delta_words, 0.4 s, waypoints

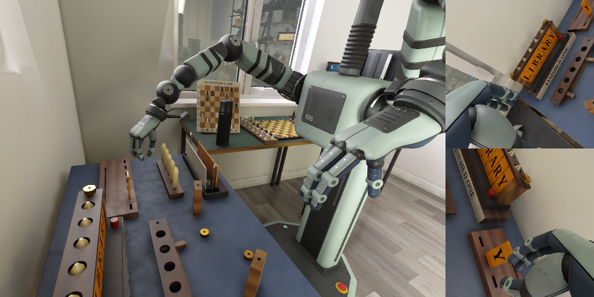R -203 318 607, 0 100 -1, -62 -1 -79, 16, tips 12 25 104, 20 54 106, 5 54 106, -8 34 55. L 170 153 240, -1 100 0, 98 1 17, 81, tips 13 10 103, 18 -89 104, 3 -89 105, -11 -90 102. Base. Camera 463, 4 41 91, 99 -10 0

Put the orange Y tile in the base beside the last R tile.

R left 32 down 14 near 48 tipaway 1 cw 25 open 1t500500500i500500500m500499500r500500499 L down 1 near 1 B500500500
